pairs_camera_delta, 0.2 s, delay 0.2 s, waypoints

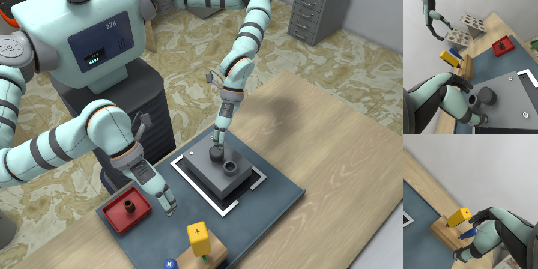R -90 135 647, 8 61 79, 66 56 -50, 62, tips 12 2 105, 18 77 106, 3 77 105. L 59 4 869, 5 61 79, 30 -77 57, 58, tips 13 -4 105, 18 -75 106, 3 -75 106. Base. Camera 877, -5 -61 -79

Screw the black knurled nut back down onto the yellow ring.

R: position x=+1 y=-1 z=+0 rotation rx=-0.1 ry=+0.0 rz=+0.0 grip=+1 thumb thumb_x=+0 thumb_y=-1 thumb_z=+0 index index_x=+0 index_y=+0 index_z=-1 middle middle_x=+0 middle_y=+1 middle_z=-1 | L: position x=+40 y=-60 z=-2 rotation rx=-0.5 ry=-6.3 rz=-8.1 grip=+1 thumb thumb_x=+0 thumb_y=+0 thumb_z=+0 index index_x=+0 index_y=-1 index_z=+0 middle middle_x=+0 middle_y=-1 middle_z=+0 | base forward=+0 left=+0 turn_left=+0.0
